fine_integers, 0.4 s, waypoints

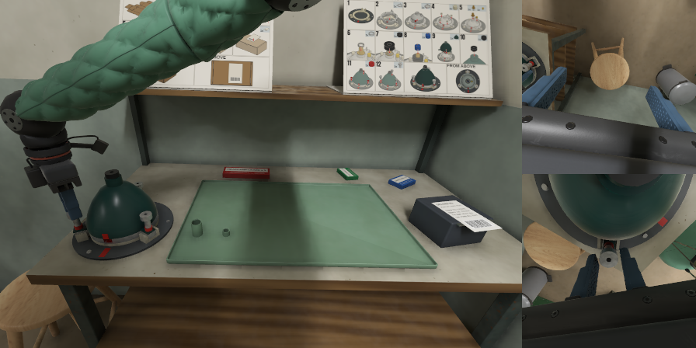R 691 186 82, 0 -1 -100, -66 -75 1, 31. L 571 438 296, 0 0 -100, 0 100 0, 110. Base. Camera 256 -224 401, 90 -1 -44, 1 -100 3
69147,18581,8205,29324,-11041,18,3058,57138,43819,29583,-24,-31390,21,11000,0,0,0

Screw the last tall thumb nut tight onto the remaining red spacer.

69129,18654,8265,31227,3120,16,3058,57136,43816,29591,-26,-31390,7,11000,-1,1,0
